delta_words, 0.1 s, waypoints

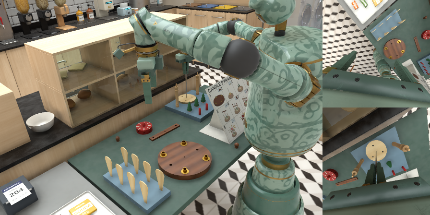R 104 634 1602, 0 100 -1, 85 0 53, 5. L -60 373 799, 0 100 0, 9 0 100, 110. Base. Camera 853, -3 48 88, 100 7 0

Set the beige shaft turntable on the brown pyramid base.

R up 8 tipaway 0 close 5 L right 0 tipaway 0 B500500500
